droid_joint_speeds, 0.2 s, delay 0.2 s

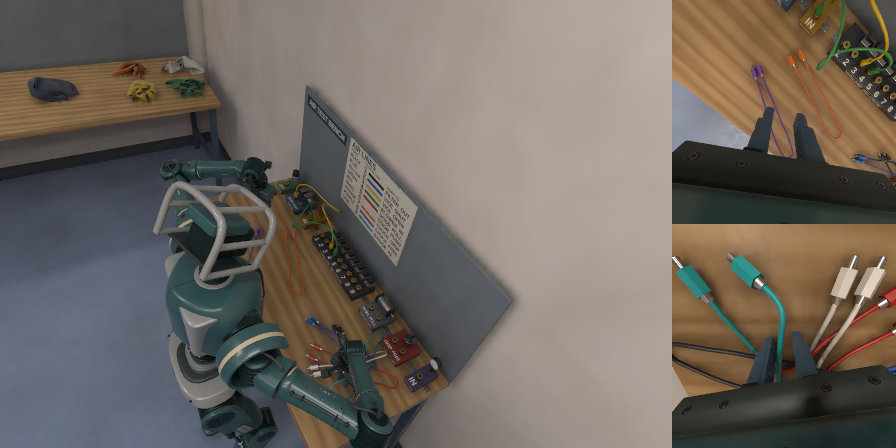R joints 89 61 -121 123 -109 63 55, 342 -252 21, 1 1 -100, -20 98 1, 22. L joints 121 91 -97 132 -89 103 -112, 333 382 284, 25 14 -96, 46 -89 0, 27. Torso joints 463. Base. Camera -125 -667 1344, 43 56 -70, 86 -50 13

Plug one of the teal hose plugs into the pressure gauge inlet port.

[0.31, 0.39, 0.14, 0.55, 0.17, 0.46, 0.05, 0.80, 0.00, 0.00, 0.00, 0.00, 0.00, 0.00, 0.00, 0.76, 0.000, 0.000, 0.000, 0.00]
